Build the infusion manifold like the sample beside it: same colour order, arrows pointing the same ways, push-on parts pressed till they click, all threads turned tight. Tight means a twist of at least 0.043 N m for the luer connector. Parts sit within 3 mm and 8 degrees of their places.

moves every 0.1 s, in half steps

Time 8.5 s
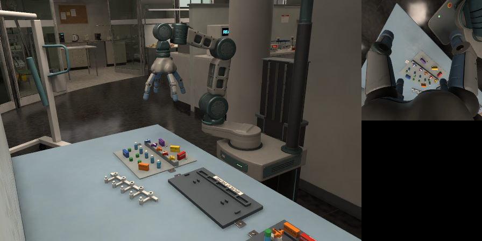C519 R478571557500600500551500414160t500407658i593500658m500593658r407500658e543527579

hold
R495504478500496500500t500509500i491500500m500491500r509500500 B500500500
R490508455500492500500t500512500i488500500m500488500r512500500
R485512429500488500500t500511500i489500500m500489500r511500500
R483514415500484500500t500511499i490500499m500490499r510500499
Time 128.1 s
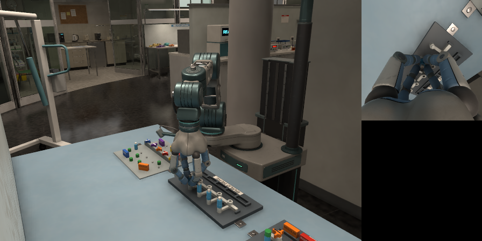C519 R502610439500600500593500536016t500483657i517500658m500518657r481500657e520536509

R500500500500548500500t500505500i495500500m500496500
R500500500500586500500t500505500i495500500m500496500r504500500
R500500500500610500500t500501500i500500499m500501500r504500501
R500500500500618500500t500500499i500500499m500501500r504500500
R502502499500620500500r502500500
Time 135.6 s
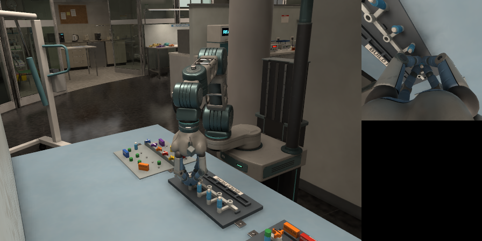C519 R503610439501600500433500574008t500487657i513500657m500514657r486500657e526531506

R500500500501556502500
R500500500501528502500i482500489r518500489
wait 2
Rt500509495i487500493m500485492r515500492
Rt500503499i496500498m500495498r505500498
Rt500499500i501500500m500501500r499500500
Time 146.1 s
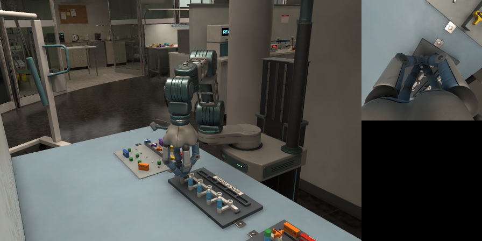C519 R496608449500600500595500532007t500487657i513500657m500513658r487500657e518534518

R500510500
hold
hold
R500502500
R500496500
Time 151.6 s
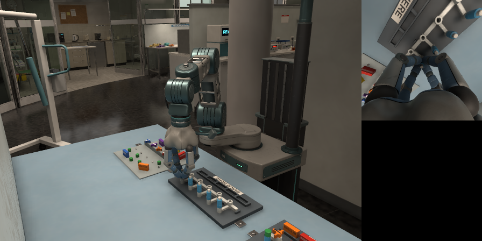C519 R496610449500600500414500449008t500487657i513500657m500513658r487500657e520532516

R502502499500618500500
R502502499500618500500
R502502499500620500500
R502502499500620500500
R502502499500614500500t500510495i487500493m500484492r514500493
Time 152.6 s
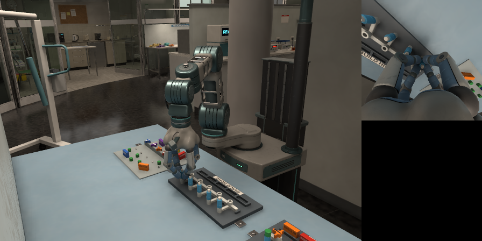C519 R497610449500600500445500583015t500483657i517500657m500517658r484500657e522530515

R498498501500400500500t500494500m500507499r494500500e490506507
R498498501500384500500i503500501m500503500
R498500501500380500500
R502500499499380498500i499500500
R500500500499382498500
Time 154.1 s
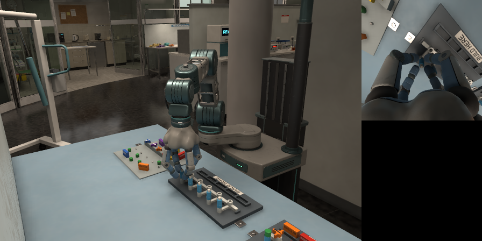C519 R496610449500600500555500416025t500477657i521500657m500522657r478500657e518534517

R502500499500380500500
R502500499500382500500
R498500501500382500500
R500500500500386500500t500504500i495500500m500495500r504500500
R500500500500412500500
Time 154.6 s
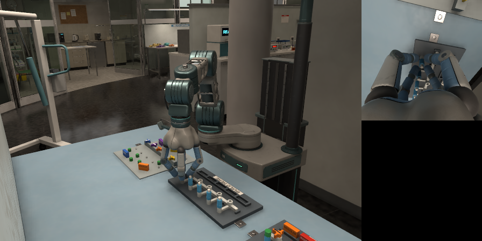C519 R496610449500600500600500507024t500478657i521500657m500521657r478500657e518534517

R500498500500448500500t500504500i495500500m500495500r504500500
R500500500500490500500t500505500i495500500m500495500r504500500
R500500500500526500500i495500500m500495500r504500500
R500500500500568500500t500505500i499500500m500495500r504500500
R500500500500600500500t500499500i501500500m500499500r504500500
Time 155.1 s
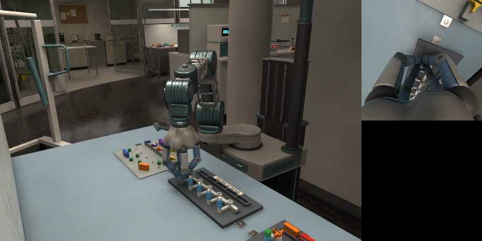C519 R496610449500600500600500507011t500485658i515500658m500515658r484500657e518534517

R500500500500616500500t500499500r505500500
R500502500500620500500t500504498i493500497m500493497r504500498e500500500
R500502500500620500500t500510496i485500493m500486493r511500494
R501500502500620500500t500514493i479500489m500480489r517500489
R500500500502618499500t500514493i479500489m500480488r518500489
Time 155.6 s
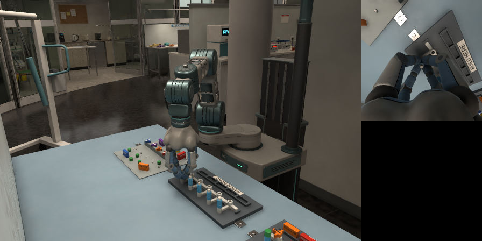C519 R496610449500600499554500416008t500485657i514500657m500513658r487500657e518533517

R500500500502618499500i480500489
R501500502500620500500
R502500501500620500500
R502500501500618500500e500500500
R502500499500618500500
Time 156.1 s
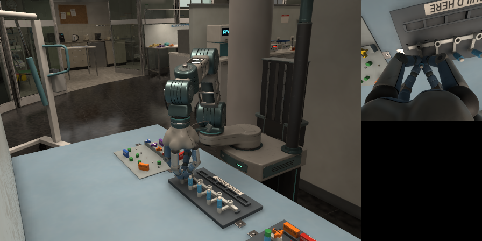C519 R496610449500600500452500412008t500486657i513500657m500512657r487500657e519532516

R502500501500620500500
R502500499500620500500
R502500499500618500500
R502500499500618500500
R502500499500618500500
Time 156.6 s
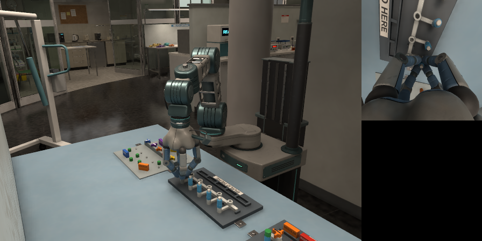C519 R496610449500600500400500500008t500486657i514500658m500513657r487500657e520531516

R504500499500618500500
R504500499500620500500
R501500498500614500500e502500499
R501500498500586500500
R501500498500554500500
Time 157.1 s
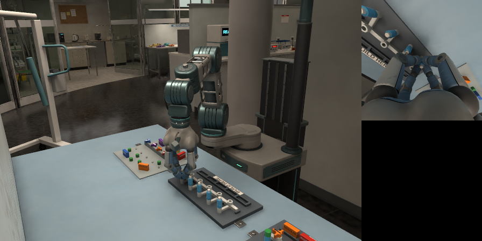C519 R496611449500600500444500583008t500486657i514500658m500513657r487500657e521531515

R501500498500526500500
hold
hold
R501498498500508500500t500510495i485500492m499485492r513500493
R501498498500510500500t500503499i495500498m500495498r505500498
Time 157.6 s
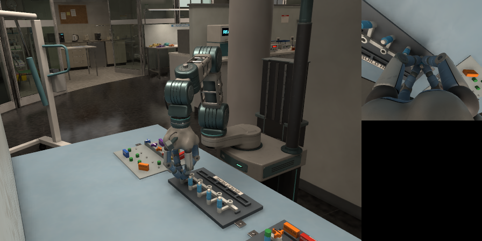C519 R496611449500600500457500590008t500486657i514500658m500513657r487500657e522531515

R501500498500486500500t500499500i501500500m500501500r499500500
R501500498498454501500t500497500i503500500m500503500r497500500
R501500498498420501500t500495499i505500499m500505499r495500499
R500500500500394500500t500493500i507500499m500508499r492500500
R500500500500382500500t500495500m500508499r494500500
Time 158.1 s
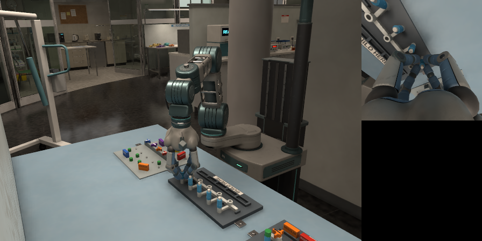C519 R497610449500600500420500559020t500480657i519500657m500519658r481500657e521531515

R500498500500382500500i503500500m500504500
R498498501500382500500m500501500
R500500500500380500500m500499500
R500500500500380500500
R500500500500380500500
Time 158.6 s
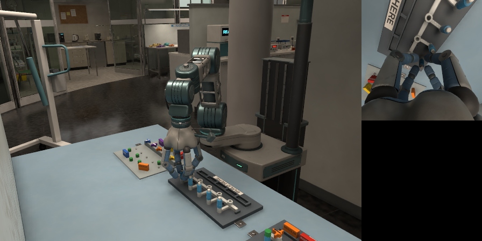C519 R496610449500600500405500467026t500478657i522500657m500523657r478500657e520532516

R501500502502380499500
R502500499502382499500
R500500500500382500500e490508503
R500500500500382500500
R499500502500380500500
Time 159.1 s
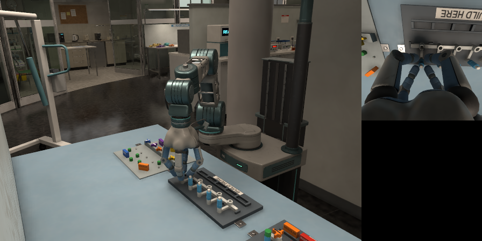C519 R496610449500600500483500401026t500478657i522500657m500522657r478500657e518533517

R500500500500380500500
R500500500500380500500
R500498500500382500500
R502500499500382500500
R500500500500382500500
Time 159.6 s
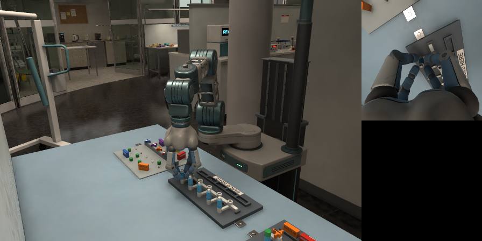C519 R496610449500600500585500447025t500478657i522500657m500522657r478500657e518534517

R500500500500380500500
R500500500500386500500t500504500i496500500m500496500r504500500
R500500500500414500500
R500498500500448500500t500504500i495500500m500496500r504500500
R500498500500488500500t500504500i495500500m500496500r504500500
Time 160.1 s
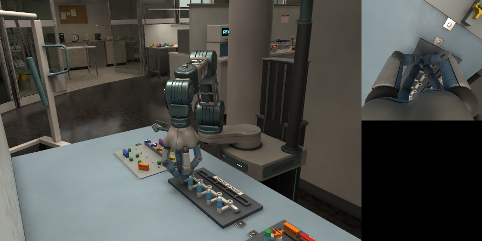C519 R496610449500600500596500528018t500482657i518500657m500518657r481500657e518534517

R500500500500526500500t500504500i495500500m500496500r504500500
R500500500500568500500t500505500i495500500m500496500r504500500e499504502
R500500500500600500500t500499500i500500499m500496500r504500500
R500500500500616500500i500500499m500498500r504500500
R502502499500620500500t500504498i494500497m500496498r503500498
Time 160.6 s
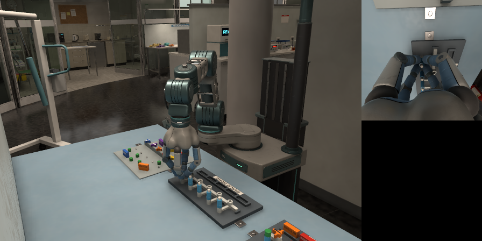C519 R496610449500600500594500466012t500483658i516500657m500514658r485500658e518534517

R500500500500620500500t500510496i487500494m500490494r510500494
R501500502500620500500t500514493i480500490m500483490r517500490
R500500500500620500500t500514493i480500490m500482490r519500489
R500500500500618500500
R500500500500618500500e499500498
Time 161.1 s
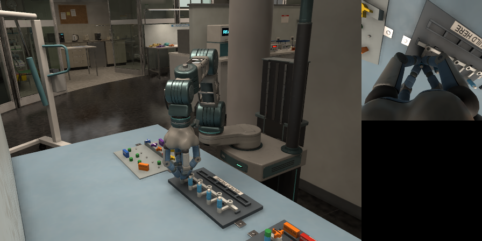C519 R496610449500600500525500403008t500486657i513500657m500513657r486500657e519533517

R500500500502620499500
R501500502500620500500
R502500501500618500500
R502498501500618500500
R502500499500620500500
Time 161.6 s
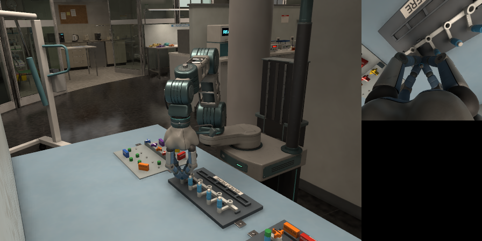C519 R496610449500600500420500440008t500486657i513500657m500513657r486500657e519532516

R502500499500620500500
R502498499500618500500
R502498499500618500500e502500499
R502498499500618500500
R502498499500620500500
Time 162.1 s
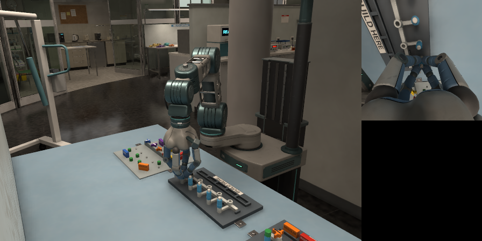C519 R496610449500600500409500541008t500486657i513500657m500513657r486500657e520531516

R502500499500614500500
R502498499500586500500i481499489m500482489r519499489
R502498499500556500500
R502500499500528500500
hold
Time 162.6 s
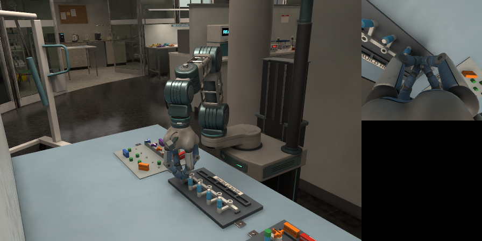C519 R496610449500600500454500589008t500487657i513500657m500514657r486500657e522530515

hold
Rt500509496i486499492m500485492r514499492
Rt500503499i495500498m500495498r505500498
Rt500499500i501500500m500501500r499500500
Rt500497500i503500500m500503500r497500500
Rt500495499i505500499m500504499r495500499
R500500500t500492500i508500499m500507499r492500500
